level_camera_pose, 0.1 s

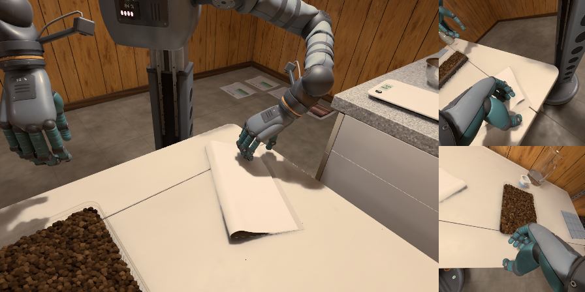R -262 305 391, 3 98 22, 26 20 -94, 36, tips 15 22 124, 21 73 125, 4 72 125, -12 73 122, -28 75 109. L 124 412 558, 7 98 18, 98 -10 16, 43, tips 15 -18 125, 21 -76 126, 4 -76 125, -12 -77 122, -28 -78 109. Camera 1192, 3 60 80, 100 -6 0
R434576348503598522526520406036t500500500i500500500m500500500r500500500l500500500 L531603390507598518598490516043t500500500i500500500m500500500r500500500l500500500

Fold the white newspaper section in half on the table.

R434576348503598522526520406035i500500501l500501500 L539604394509598518599489508043m500499501r499500500
